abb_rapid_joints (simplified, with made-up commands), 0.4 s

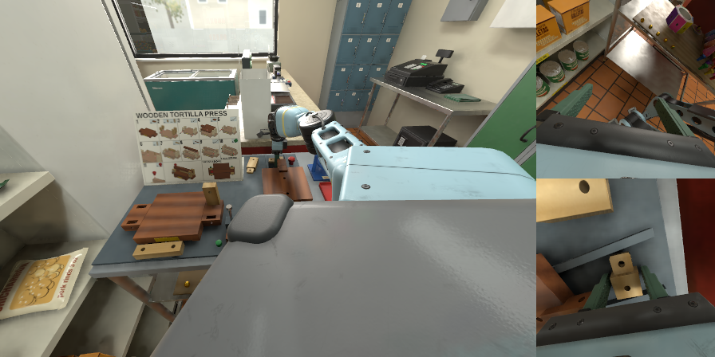R joints 103 71 -104 32 -70 74 -62, 394 -774 842, -1 0 -100, 35 -94 0, 53. L joints 37 76 -97 132 -56 -30 -78, 188 209 717, 47 -57 -67, -63 -75 20, 110. Torso joints 428. Base. Head -66 40. Camera 136 -78 1347, 31 -70 -64, -92 -40 0
T_ROB_R: MoveAbsJ [102.5,70.9,-104.1,32.2,-70.4,73.7,-61.6], v10, fine, tool0;
T_ROB_R: g_MoveTo 53.1;
T_ROB_L: MoveAbsJ [36.9,75.6,-97.1,131.9,-55.9,-30.3,-78.2], v10, fine, tool0;
T_ROB_L: g_MoveTo 110.0;
Set_torso [428.2];
Set_base [0.0,0.0,0.0];
Set_head [-66.3,40.0];

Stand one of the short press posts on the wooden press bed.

T_ROB_R: g_MoveTo 30.7;
Set_base [0.0,-0.1,0.0];
